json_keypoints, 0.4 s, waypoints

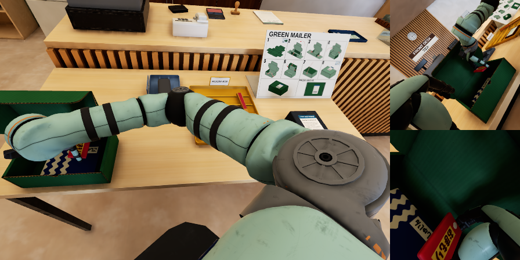R 530 -11 884, -1 -1 -100, 84 -54 0, 75, tips 13 -6 104, 18 82 105, 4 82 105. L 431 303 983, 23 -32 -92, -53 75 -40, 81, tips 13 10 103, 17 -89 104, 3 -89 105. Base. Head -41 46. Camera 122 -49 1356, 42 -45 -79, -64 -76 9
{"right": {"points": [531.2, -10.8, 1004.4, 490.3, 14.4, 884.6, 570.3, -37.3, 884.3], "thumb": [13.0, -5.9, 104.4], "index": [17.9, 81.6, 105.1], "middle": [3.7, 82.1, 105.1]}, "left": {"points": [403.8, 341.5, 1093.0, 404.8, 340.5, 962.9, 457.8, 264.9, 1002.7], "thumb": [12.5, 10.5, 103.2], "index": [17.4, -89.3, 104.1], "middle": [3.1, -89.3, 105.5]}, "base": [0.0, 0.0, 0.000], "head": [-0.707, 0.810]}

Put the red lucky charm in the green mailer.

{"right": {"points": [538.4, -12.0, 939.1, 504.9, 10.4, 819.1, 572.6, -34.0, 819.2], "thumb": [13.0, 14.1, 106.4], "index": [16.9, 68.3, 106.2], "middle": [3.8, 74.9, 104.9]}, "left": {"points": [403.5, 340.7, 1093.3, 404.6, 339.8, 963.2, 457.6, 264.1, 1003.1], "thumb": [12.6, 10.7, 103.4], "middle": [3.2, -89.5, 105.4]}, "base": [-0.1, -0.2, 0.000]}
